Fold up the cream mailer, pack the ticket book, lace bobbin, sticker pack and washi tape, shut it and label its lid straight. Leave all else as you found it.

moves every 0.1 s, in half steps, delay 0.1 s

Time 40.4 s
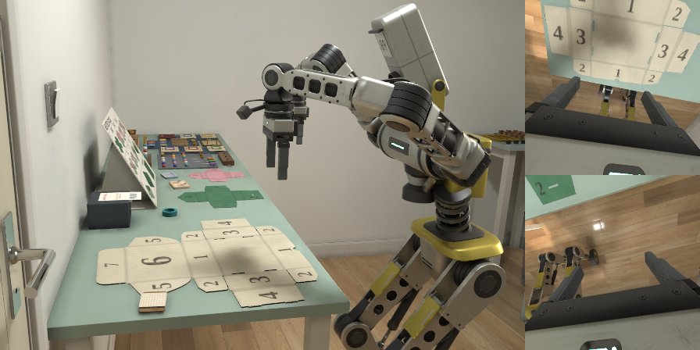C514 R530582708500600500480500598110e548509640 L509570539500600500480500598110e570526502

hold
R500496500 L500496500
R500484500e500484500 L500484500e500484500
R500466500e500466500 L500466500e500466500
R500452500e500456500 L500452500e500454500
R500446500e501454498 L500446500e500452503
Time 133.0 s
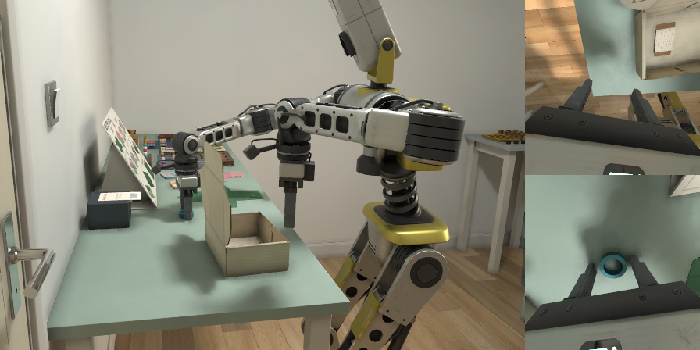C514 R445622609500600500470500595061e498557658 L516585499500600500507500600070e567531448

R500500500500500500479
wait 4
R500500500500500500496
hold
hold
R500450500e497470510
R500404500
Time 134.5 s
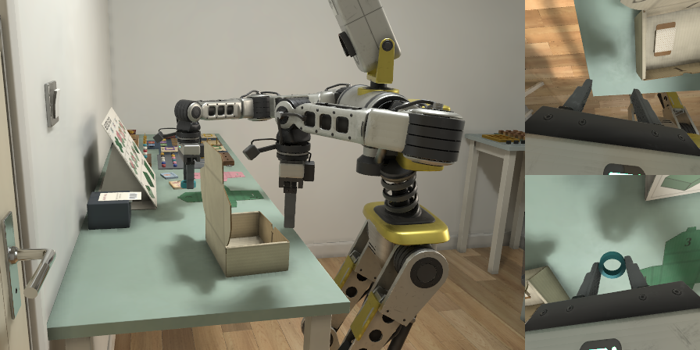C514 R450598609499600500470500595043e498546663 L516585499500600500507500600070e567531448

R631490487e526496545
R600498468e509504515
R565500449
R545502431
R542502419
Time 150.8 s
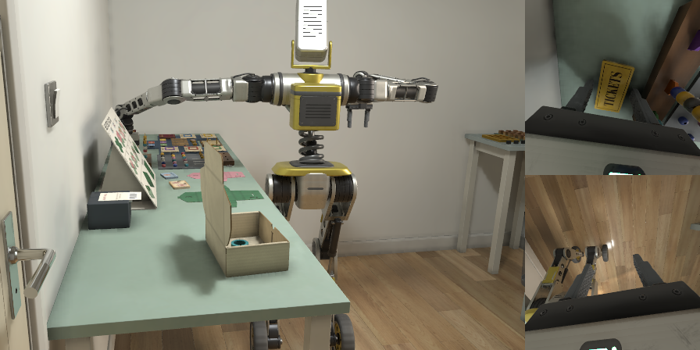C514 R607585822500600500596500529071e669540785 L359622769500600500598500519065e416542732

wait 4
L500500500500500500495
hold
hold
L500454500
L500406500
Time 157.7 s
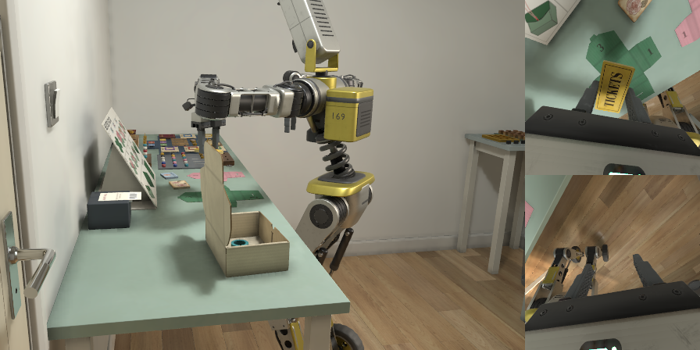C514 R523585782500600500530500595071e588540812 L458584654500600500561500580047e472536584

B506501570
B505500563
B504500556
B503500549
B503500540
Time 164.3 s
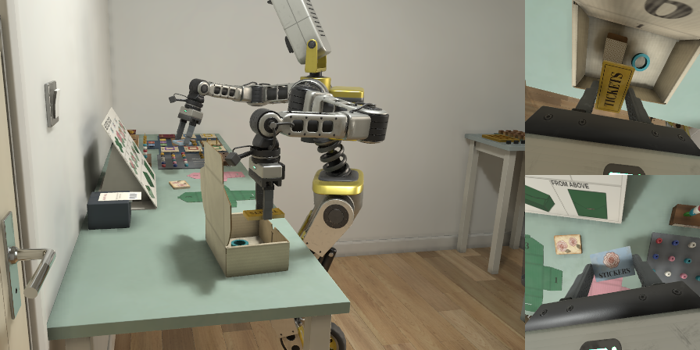C514 R427588735471594481445499583069e497549792 L502596537500600500470500595047e567545568

R614484575500490497500
R628488586498492499500
R638492593498492499500
R642496597498492499500
R644498595501492498500e681478546
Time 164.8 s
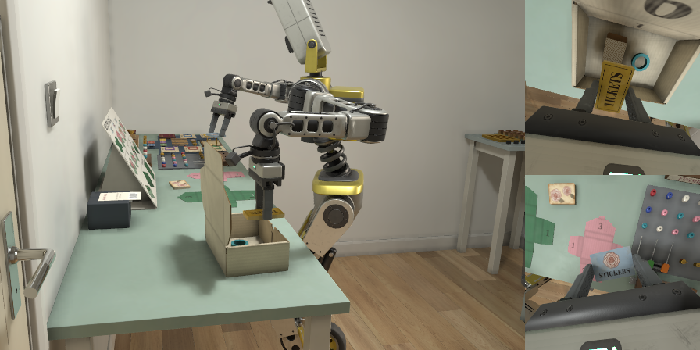C514 R461585757472594478438500579069e532546813 L502595537500600500470500595047e567545568

R608498570501494498500e640480522
R550498533
hold
R497502500
hold
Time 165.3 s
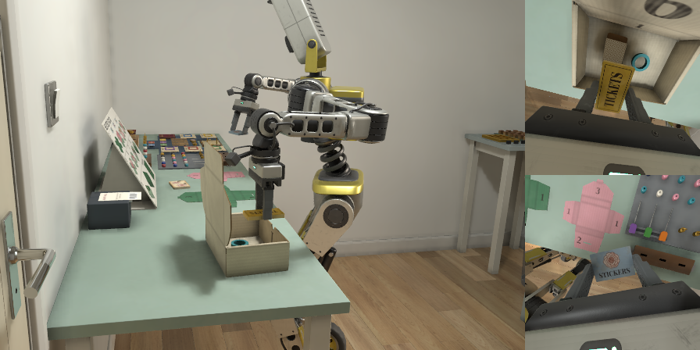C514 R475585766474594478436500577069e550543816 L502596537500600500470500595047e567544568

hold
hold
L468512483
L442528468500498500500
L450564474500498500500e449516478
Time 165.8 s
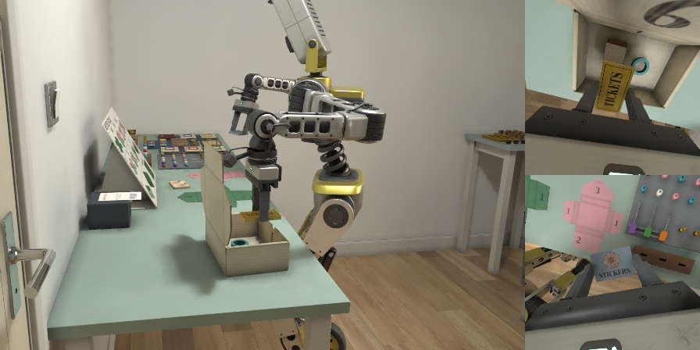C514 R475585767473594478436500577069e551543816 L496598533500600500470500595047e561544565

L479592489
L497588498
L500568500
L499544502
L502526501
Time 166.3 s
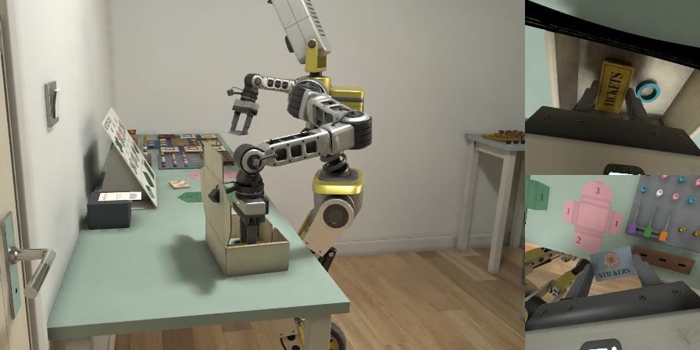C514 R475585767474594478436500577069e550543816 L493618532500600500469500595047e557548563

L502512501
L502504501500500500512
L500500500
hold
hold
L500490500
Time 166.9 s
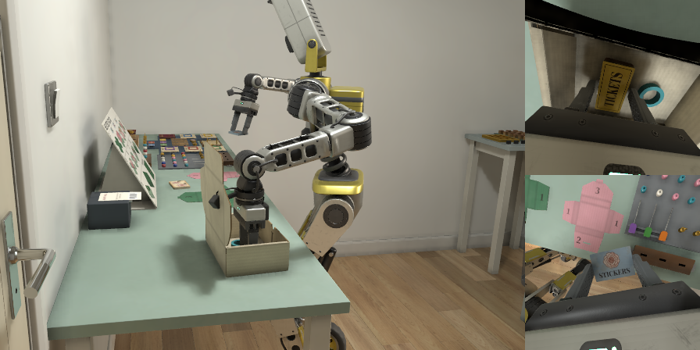C514 R475585767474594478436500577069e550543816 L494619532500600500469500595059e557548563

L500442500e510492503
L500396500e515484504
L499400504500506500500e509486502
L498430509500514500503
L495452519501520498500
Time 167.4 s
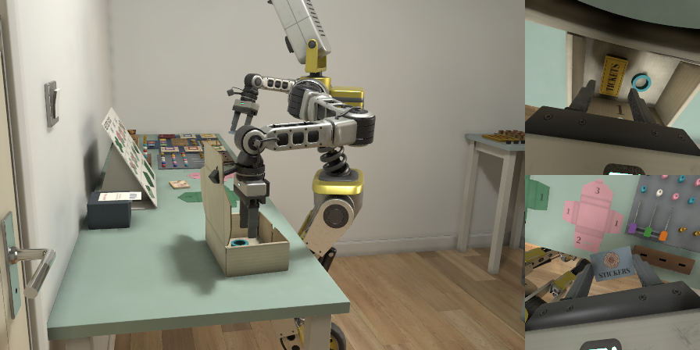C514 R475585767474594478436500577069e550543816 L493601533499600500472500596059e559545564

L490460535501522498500
L484464553500522500500
L482468567500522500500
L477472583500524500500e494500498
L470474598500524500504e488506496
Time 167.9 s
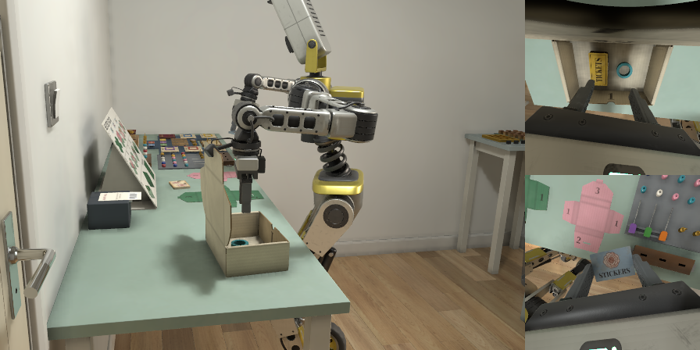C514 R475585767473594478436500577069e550543816 L490591545500600500492500600062e559544564

L466476613500524500500
R500500500 L464480626501524498500
L459484642503524500500e442492480
L454486654503524500500e417494477
L451490669502524501500e380486478
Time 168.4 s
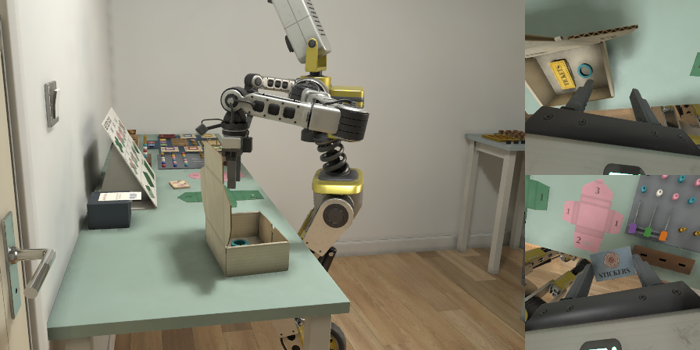C514 R475585767474594478436500577069e550543816 L480586578500600499514501599066e546542560

L449492678500522500504e343478488
L448494679503520500500
L449496675503520500500
L463498633503516500500
L483500565
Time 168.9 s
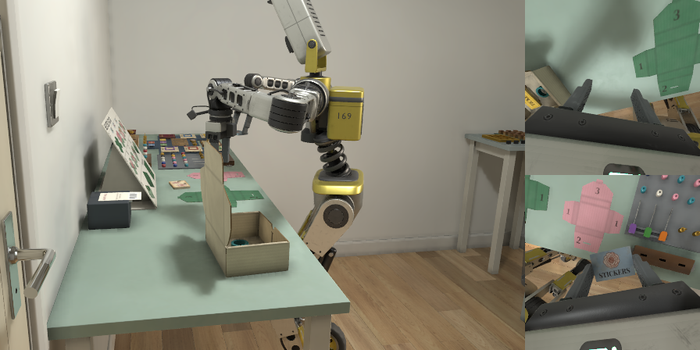C514 R475585766473594478436500577069e550543816 L469584619500600499532501595070e510537561

hold
hold
L497500500
hold
hold
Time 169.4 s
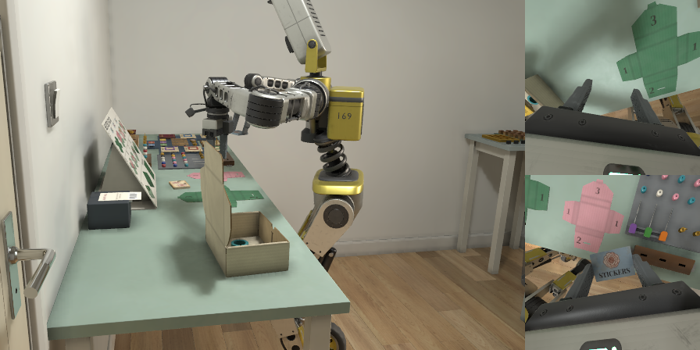C514 R475585767474594478436500577069e550543816 L466584627500600500535500594070e501536564

hold
B497500496
B490500487
B480500475
R504498501 B470501463
L502498501 B460502451
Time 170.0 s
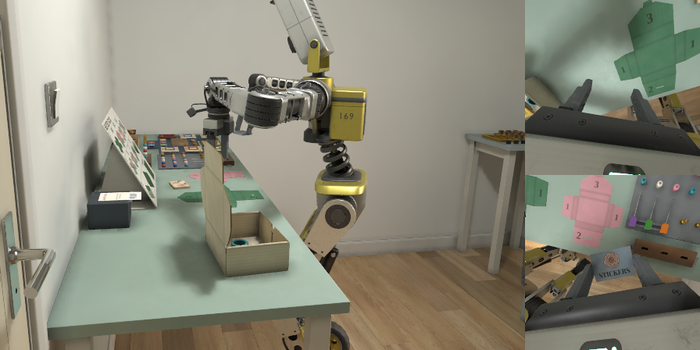C514 R484585769473594479440500580069e566543815 L469584631500600500539500592070e500536567

B453503441
L502500501 B447503433
R502500501 B442504427
B439504423
R503498500 B438504422
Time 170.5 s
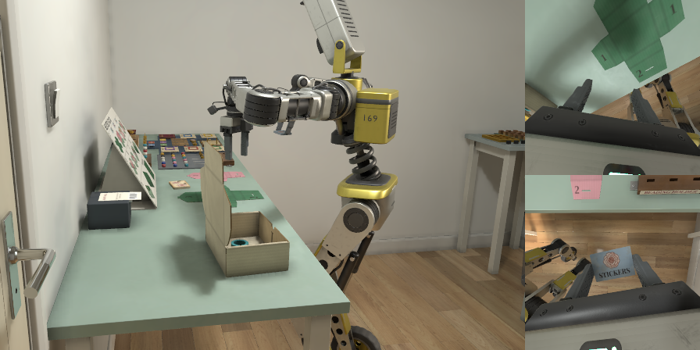C514 R527585775469594485458500591069e612543804 L482584643500600500558500582070e499536573

B438504423
B440505425
B444504430
B450503437
R497502500 B457502446
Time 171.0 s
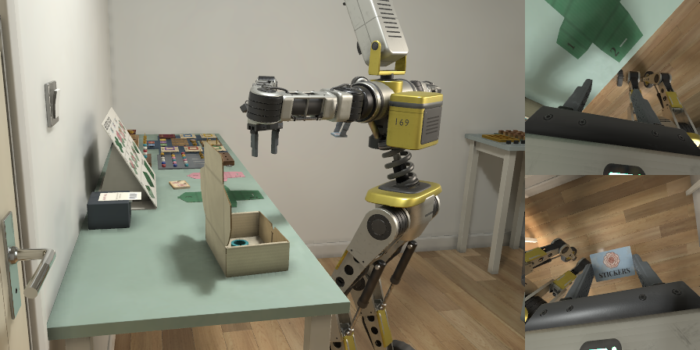C514 R588585767466594496487500599069e683543765 L506584654500600500579500561070e502536584

B466502456
B475501467
R496500502 L497500500 B484500480
hold
R497500500 L498500499 B495500502
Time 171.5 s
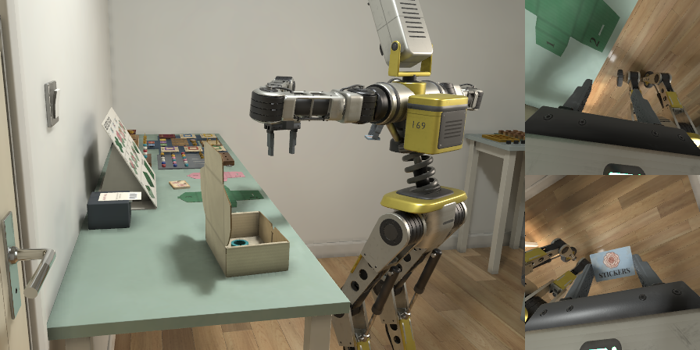C514 R612585759465594500500500600069e702543749 L517584657500600500587500550070e503536587

B489500508
B478500513
B469500519
B461499524
R498500499 B454499528
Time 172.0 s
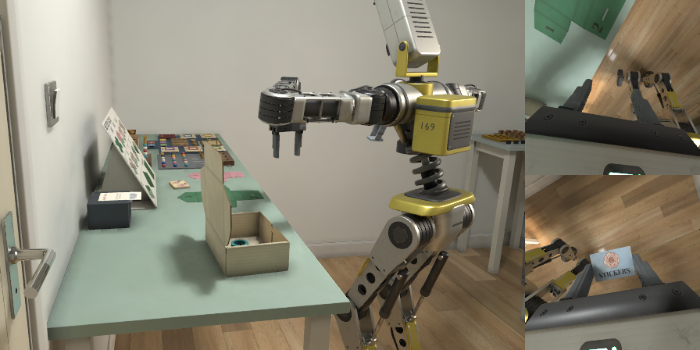C514 R613585751466594498495500600069e704543744 L523584645500600500584500554070e515536571

L501500498 B447498531
B442498535
B437498539
B434498541
B431497543
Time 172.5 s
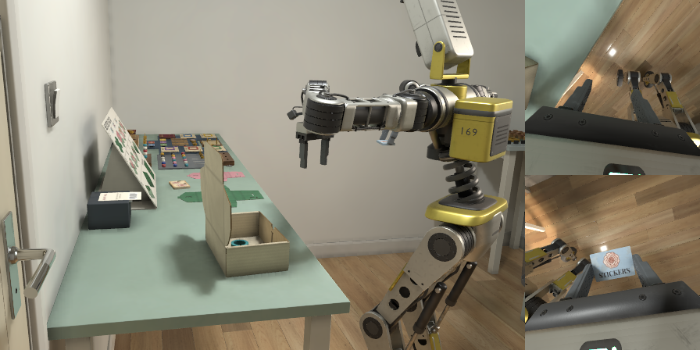C514 R620585727466594494483500599069e711544732 L544584610500600500577500564070e547536534

B429497544
B428497544
B428497544
B430497543
B433497542
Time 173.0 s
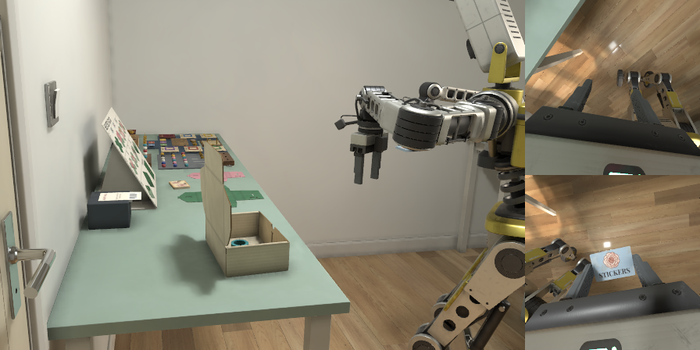C514 R632585701467594489469500595069e720543721 L574584575500600500566500575070e584536504

R499500502 L500500500 B436498539
B441498536
B446499533
L499500502 B453499530
B460499525
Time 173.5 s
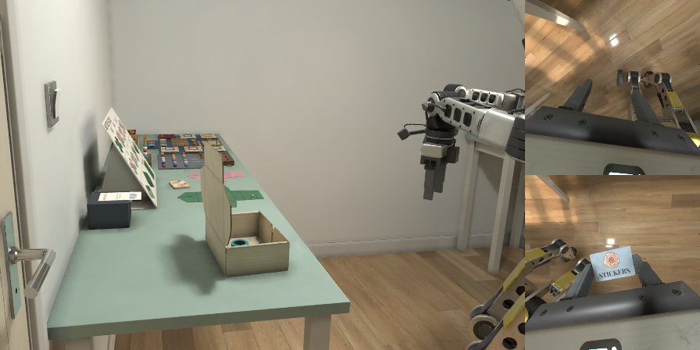C514 R647585679469594485455500590069e732544710 L608584545500600500555500583070e627536476

B467499520
B475499515
R502500501 L499500502 B484500510
B493500505
B502500504
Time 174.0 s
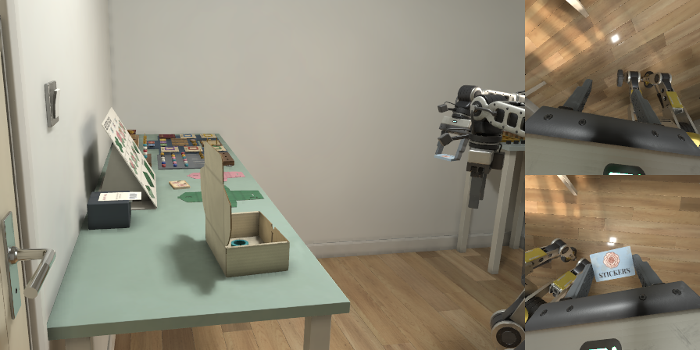C514 R656585668470594483449500586069e738543706 L626584532500600500549500587070e650536465

B511500508
B520501515
B529501522
R496502499 B537501528
B545501534
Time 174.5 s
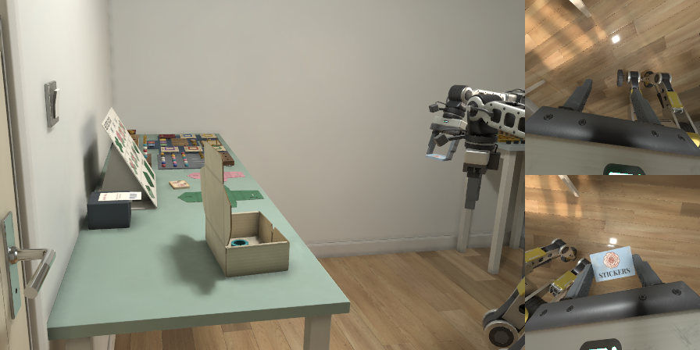C514 R645585668471594481446500584069e726543709 L621584531500600500546500589070e647536464

B552502539
B558502544
B563503548
B567503551
B570503553
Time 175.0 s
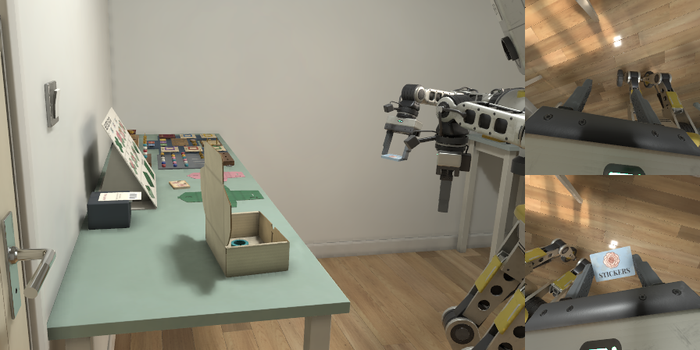C514 R600585662475594477432500574069e666544716 L599584523500600500530500595070e635536461

B571503554
L501500498 B571504554
B570504553
B569504552
B566503550
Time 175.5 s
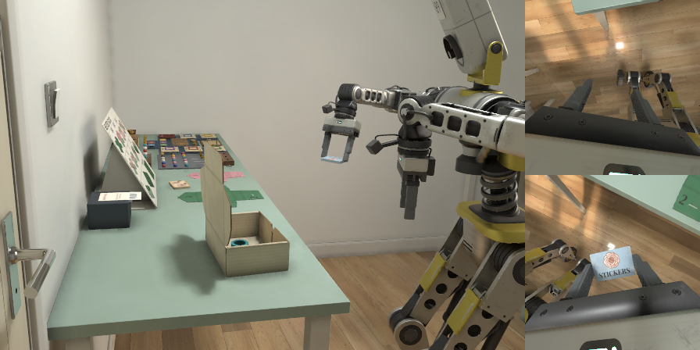C514 R553585648479594473420500560069e615544714 L577584510500600500512500599070e625536457

B561502547
L500500500 B555502542
B549502537
B542502532
B534501526
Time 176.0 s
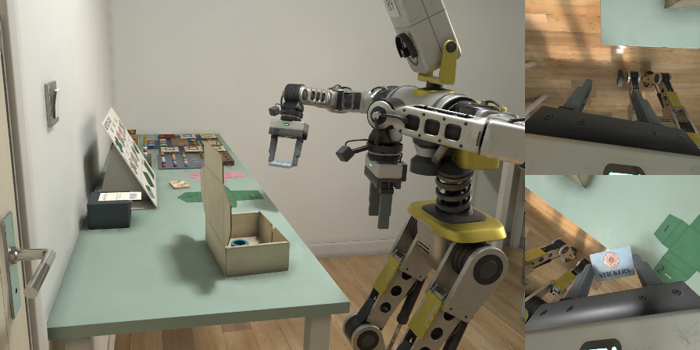C514 R513585627484594470411500546069e563544702 L559584496500600500496500600070e616536451

B526500520
B517500513
R503498502 L500500503 B508500506
R503498502
hold
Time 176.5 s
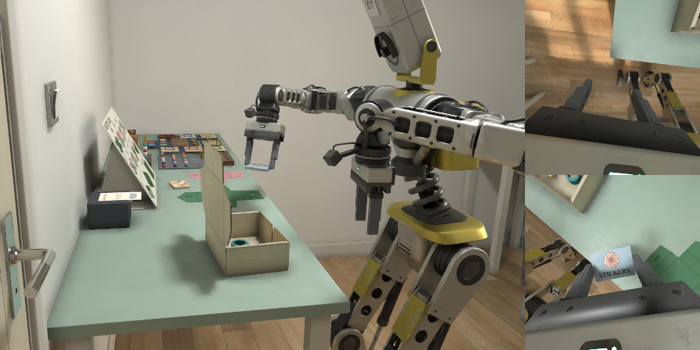C514 R498585617486594469409500540069e544543696 L553584489500600500489500599070e612536448

hold
L498500499
hold
hold
R503506454500488500500
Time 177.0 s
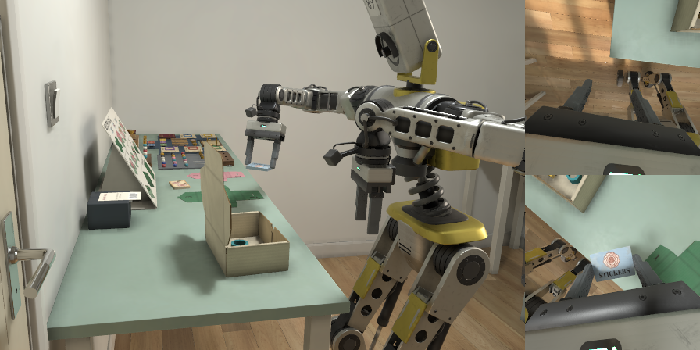C514 R499585618486594469409500541069e544543696 L553584489500600500489500599070e612536448

R505510408500476500500
R504514387500472500500
R505512388500472500500
R507512389500472500500
R507512389500472500500
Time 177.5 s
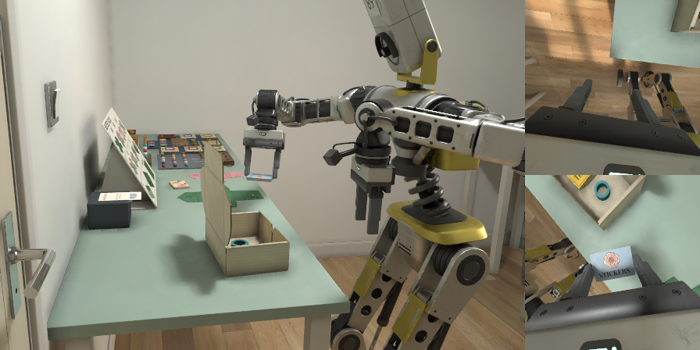C514 R500588591494594466402500518069e522555676 L553584489500600500489500599070e612536448

R507514389499472502500e442522405
R505512388499472502500e448514400
R504512390499472502500e457510396
R506512391500472500500
R506512391500472500500
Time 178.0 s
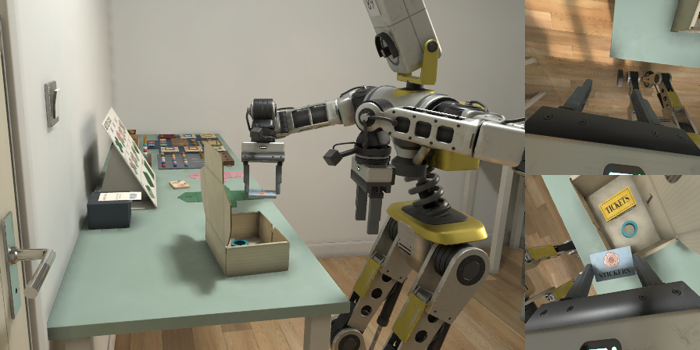C514 R501591564502594466400500494069e511559654 L553584489500600500489500599070e612536448

R506512391497472500500
R506512391497474500500
R505512398499476502500
R504508435500484500500
R500502477
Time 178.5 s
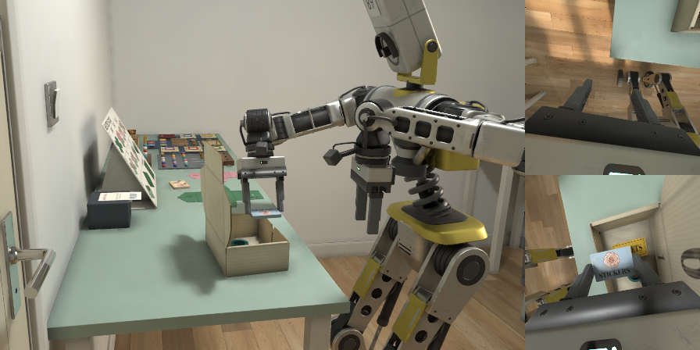C514 R503595535510594468405500470069e507560623 L553584489500600500489500599070e612536448

hold
hold
hold
hold
hold
R467510490
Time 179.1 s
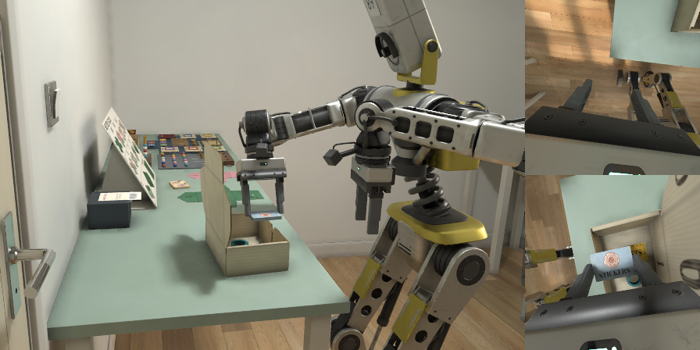C514 R503595535511594467405500470069e507560623 L553584489500600500489500599070e612536448

R442524480
R452552483
R480578493499500502500
R496582499
R500566500
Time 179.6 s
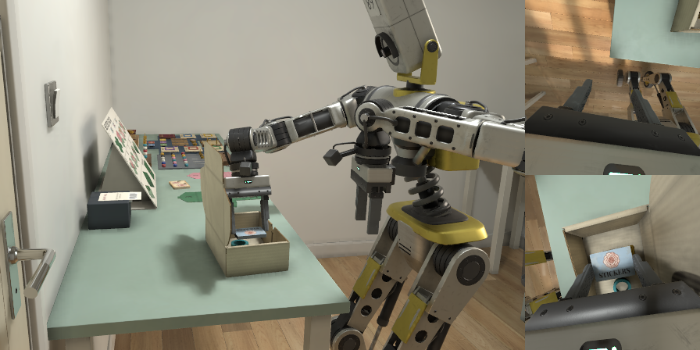C514 R494609533511594467405500470069e509565619 L553584489500600500489500599070e612536448

R500544500
R500526500
R500512500
R500504500500500500510
hold
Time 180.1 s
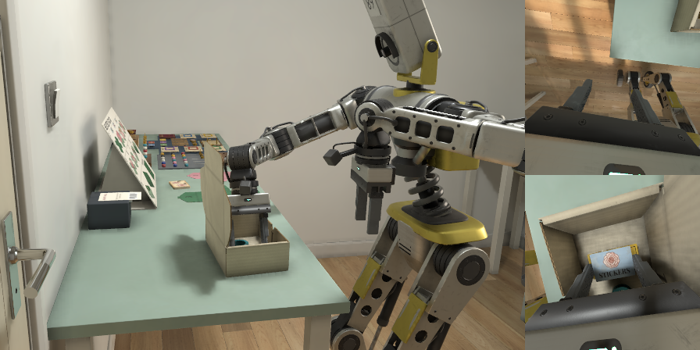C514 R494616533510594467405500470071e510568619 L553584489500600500489500599070e612536448

hold
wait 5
R500492500
R500448500e489472501
R502404501e480450503
R524392508
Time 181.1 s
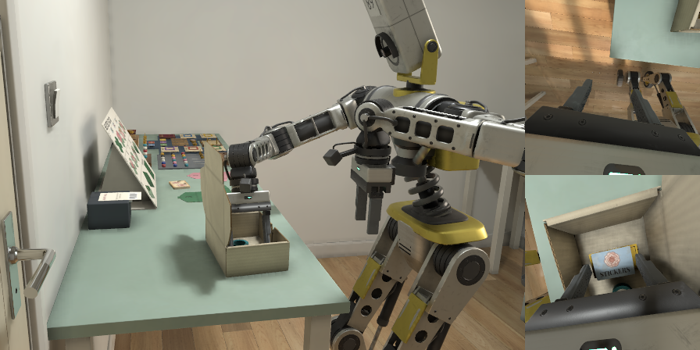C514 R494609533510594467405500470079e508563620 L553584489500600500489500599070e612536448

R542400515503500500497
R528392516504500501500
R505376514506500502500 L494502505500500500496
R485362516507500500500 L461508528500494500500
R476356522507498500500 L423516554500488500497
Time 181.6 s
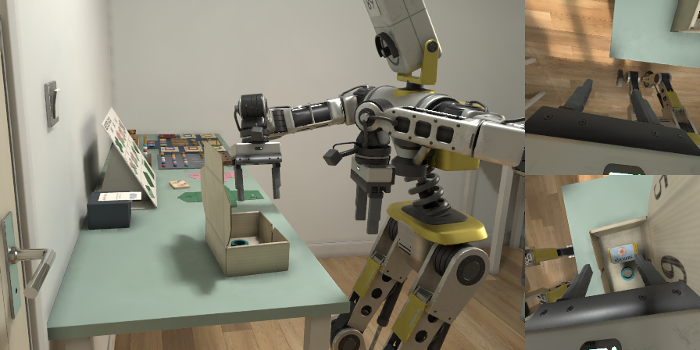C514 R499578536509595470405499470076e505548619 L552584490500600500489500599066e607536448

R470364530507498500500 L403520570500486500500
R466382534508500503495e502400501 L401522573500486500496
R461418541509500505500e503412512 L402520571500486500500
R451454548510500503494e506434522 L402520571500486500497
R430484568515500504500e505450526 L401522570502486501500
